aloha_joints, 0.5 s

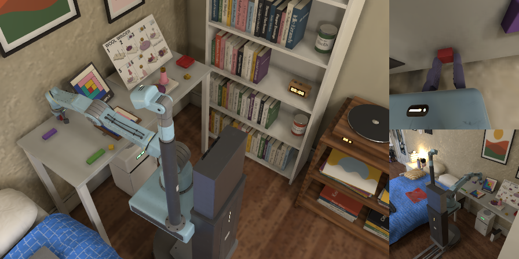R joints -6 71 -17 38 -1 63 -17, 833 12 22, 30 -3 -95, 8 100 0, 24. Torso joints 513. Base. Camera -537 758 1393, 37 -57 -73, -84 -54 -1
[-0.108, 1.244, -0.291, 0.668, -0.014, 1.108, -0.299, 0.34, 0.513, 0.000, 0.000, 0.000]

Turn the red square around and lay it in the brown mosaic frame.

[-0.112, 1.212, -0.292, 0.693, -0.013, 1.108, -0.294, 0.00, 0.513, 0.000, 0.000, 0.000]
